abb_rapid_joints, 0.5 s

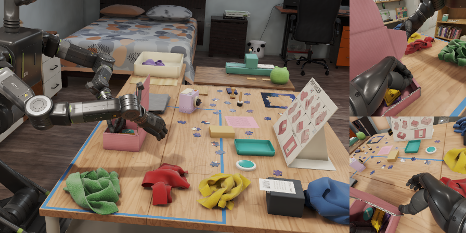R joints 70 32 -50 56 94 -64 22, 650 -165 872, -26 70 -66, 96 13 -24, 61, tips 15 8 125, 21 85 126, 4 85 126, -13 86 122, -27 87 109. L joints 73 21 -89 104 26 -51 94, 484 -112 826, 1 -52 -86, -96 22 -15, 0, tips 14 -41 124, 22 -50 125, 4 -49 125, -13 -51 122, -28 -53 109. Torso joints 229. Base. Camera 883 -1673 1523, -9 93 -37, 99 11 4
T_ROB_R: MoveAbsJ [69.8,31.8,-50.1,55.6,93.7,-64.5,21.7], vmax, fine, tool0;
T_ROB_R: g_MoveTo 61.4;
T_ROB_R: Set_thumb [15.3,8.5,124.8];
T_ROB_R: Set_index [20.9,85.2,125.6];
T_ROB_R: Set_middle [3.7,84.7,125.6];
T_ROB_R: Set_ring [-12.7,85.7,121.8];
T_ROB_R: Set_little [-27.3,87.2,109.1];
T_ROB_L: MoveAbsJ [73.4,21.0,-88.6,103.7,26.4,-50.8,93.8], vmax, fine, tool0;
T_ROB_L: g_MoveTo 0.0;
T_ROB_L: Set_thumb [14.4,-40.9,123.8];
T_ROB_L: Set_index [21.8,-50.0,125.1];
T_ROB_L: Set_middle [4.3,-49.2,124.9];
T_ROB_L: Set_ring [-12.8,-51.1,121.8];
T_ROB_L: Set_little [-27.7,-53.1,109.0];
Set_torso [228.6];
Set_base [0.0,0.0,0.0];

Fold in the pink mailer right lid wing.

T_ROB_R: MoveAbsJ [64.0,38.6,-50.1,73.2,91.0,-61.3,32.0], vmax, fine, tool0;
T_ROB_R: g_MoveTo 61.0;
T_ROB_R: Set_thumb [15.4,8.6,124.8];
T_ROB_R: Set_middle [4.5,84.5,125.5];
T_ROB_R: Set_little [-27.3,87.3,109.1];
T_ROB_L: MoveAbsJ [72.8,20.5,-89.3,102.8,26.5,-51.0,93.6], vmax, fine, tool0;
T_ROB_L: g_MoveTo 0.1;
T_ROB_L: Set_thumb [15.3,-42.6,122.7];
T_ROB_L: Set_index [20.8,-48.5,124.9];
T_ROB_L: Set_middle [4.4,-49.2,124.6];
T_ROB_L: Set_ring [-12.8,-51.3,121.8];
T_ROB_L: Set_little [-27.5,-53.8,109.0];
Set_base [0.0,-0.1,0.0];
